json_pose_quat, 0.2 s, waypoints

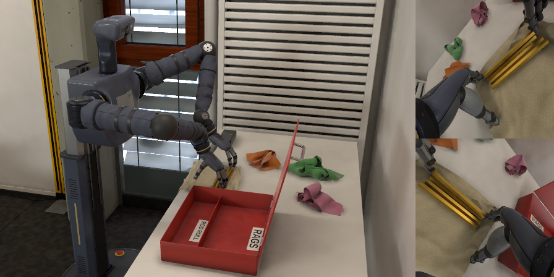R 456 43 841, -23 -8 -97, 96 14 -24, 96, tips 15 -12 123, 21 96 126, 4 106 125, -13 107 121, -28 104 102. L 434 252 830, -5 5 -100, -100 3 5, 96, tips 15 12 123, 21 -96 126, 4 -107 125, -13 -107 122, -28 -104 102. Base. Camera 1031 -1624 1747, -31 87 -38, 94 33 0
{"right": {"position": [0.456, 0.043, 0.841], "rotation": [0.061, -0.647, -0.752, 0.109], "gripper": 0.096, "thumb": [0.015, -0.012, 0.123], "index": [0.021, 0.096, 0.126], "middle": [0.004, 0.106, 0.125], "ring": [-0.013, 0.107, 0.121], "little": [-0.028, 0.104, 0.102]}, "left": {"position": [0.434, 0.252, 0.830], "rotation": [0.002, 0.694, -0.719, -0.035], "gripper": 0.096, "thumb": [0.015, 0.012, 0.123], "index": [0.021, -0.096, 0.126], "middle": [0.004, -0.107, 0.125], "ring": [-0.013, -0.107, 0.122], "little": [-0.028, -0.104, 0.102]}, "base": [0.000, 0.000, 0.000]}

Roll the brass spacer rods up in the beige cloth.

{"right": {"position": [0.454, 0.044, 0.841], "rotation": [0.064, -0.642, -0.757, 0.108], "thumb": [0.015, -0.012, 0.124], "index": [0.025, 0.099, 0.126], "ring": [-0.012, 0.107, 0.121], "little": [-0.028, 0.105, 0.102]}, "left": {"position": [0.433, 0.251, 0.831], "rotation": [0.002, 0.689, -0.724, -0.034], "index": [0.025, -0.099, 0.126]}}
